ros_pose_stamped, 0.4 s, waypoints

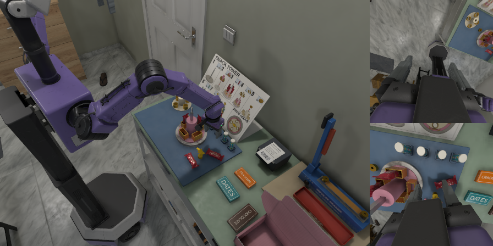R 529 -426 127, 12 3 -99, 17 -99 -1, 53. L 443 226 543, 0 0 -100, 0 -100 0, 94. Base. Camera -56 -882 1056, 43 48 -76, 74 -67 0
right_pose: {position: {x: 0.5291, y: -0.4259, z: 0.1274}, orientation: {x: -0.995, y: -0.084, z: -0.061, w: 0.008}}
right_gripper: {position: 0.0534}
left_pose: {position: {x: 0.4428, y: 0.2263, z: 0.5430}, orientation: {x: -1.000, y: 0.000, z: -0.001, w: 0.000}}
left_gripper: {position: 0.0940}
base: {forward: 0.0000, left: 0.0000, turn_left: 0.000}

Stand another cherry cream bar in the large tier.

right_pose: {position: {x: 0.5142, y: -0.4478, z: 0.1084}, orientation: {x: -0.984, y: 0.175, z: -0.038, w: -0.005}}
left_pose: {position: {x: 0.4430, y: 0.2265, z: 0.5428}, orientation: {x: -1.000, y: 0.000, z: -0.001, w: 0.000}}
